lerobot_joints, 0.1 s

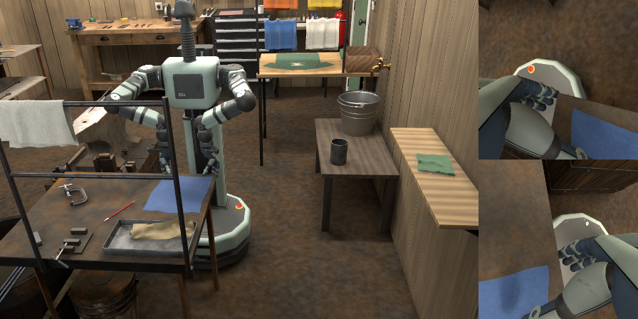R joints 86 20 64 117 69 11 153, 344 -97 728, 45 28 -85, -72 -44 -53, 78, tips 12 -6 105, 18 85 105, 3 85 105, -11 85 102. L joints 88 22 62 116 68 8 151, 347 114 729, 43 -25 -87, 74 -45 50, 81, tips 12 9 104, 18 -87 105, 3 -87 105, -11 -87 103. Torso joints 694. Base. Camera 2023 473 1724, -87 -11 -47, -10 99 -4
{"right_j1.pos": 85.9, "right_j2.pos": 20.3, "right_j3.pos": 63.8, "right_j4.pos": 116.5, "right_j5.pos": 68.9, "right_j6.pos": 11.1, "right_j7.pos": 152.9, "right_grip.pos": 97, "right_thumb_x.pos": 12.5, "right_thumb_y.pos": -5.8, "right_thumb_z.pos": 104.5, "right_index_x.pos": 17.5, "right_index_y.pos": 85.2, "right_index_z.pos": 104.9, "right_middle_x.pos": 3.4, "right_middle_y.pos": 85.3, "right_middle_z.pos": 105.1, "right_ring_x.pos": -10.7, "right_ring_y.pos": 85.0, "right_ring_z.pos": 102.0, "left_j1.pos": 87.7, "left_j2.pos": 21.7, "left_j3.pos": 61.8, "left_j4.pos": 116.2, "left_j5.pos": 68.2, "left_j6.pos": 8.4, "left_j7.pos": 151.4, "left_grip.pos": 100, "left_thumb_x.pos": 12.1, "left_thumb_y.pos": 8.8, "left_thumb_z.pos": 103.7, "left_index_x.pos": 17.7, "left_index_y.pos": -86.8, "left_index_z.pos": 105.0, "left_middle_x.pos": 3.1, "left_middle_y.pos": -86.9, "left_middle_z.pos": 105.2, "left_ring_x.pos": -10.7, "left_ring_y.pos": -87.4, "left_ring_z.pos": 102.6, "t1.pos": 693.5, "forward.pos": 0.0, "left.pos": 0.0, "turn_left.pos": 0.0}

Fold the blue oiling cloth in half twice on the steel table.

{"right_j1.pos": 84.1, "right_j2.pos": 19.9, "right_j3.pos": 62.5, "right_j4.pos": 114.1, "right_j5.pos": 67.3, "right_j6.pos": 12.4, "right_j7.pos": 150.9, "right_grip.pos": 97, "right_thumb_x.pos": 12.3, "right_thumb_y.pos": -5.7, "right_thumb_z.pos": 104.5, "right_index_x.pos": 17.6, "right_index_y.pos": 86.0, "right_index_z.pos": 104.9, "right_middle_x.pos": 3.4, "right_middle_y.pos": 85.1, "right_middle_z.pos": 105.1, "right_ring_x.pos": -10.8, "right_ring_y.pos": 85.1, "right_ring_z.pos": 101.9, "left_j1.pos": 85.8, "left_j2.pos": 21.2, "left_j3.pos": 60.5, "left_j4.pos": 113.4, "left_j5.pos": 66.5, "left_j6.pos": 9.6, "left_j7.pos": 149.2, "left_grip.pos": 100, "left_thumb_x.pos": 12.3, "left_thumb_y.pos": 8.1, "left_thumb_z.pos": 104.2, "left_index_x.pos": 18.1, "left_index_y.pos": -87.5, "left_index_z.pos": 104.4, "left_middle_x.pos": 3.1, "left_middle_y.pos": -87.4, "left_middle_z.pos": 105.2, "left_ring_x.pos": -10.7, "left_ring_y.pos": -87.8, "left_ring_z.pos": 102.6, "t1.pos": 693.5, "forward.pos": 0.0, "left.pos": 0.0, "turn_left.pos": 0.0}
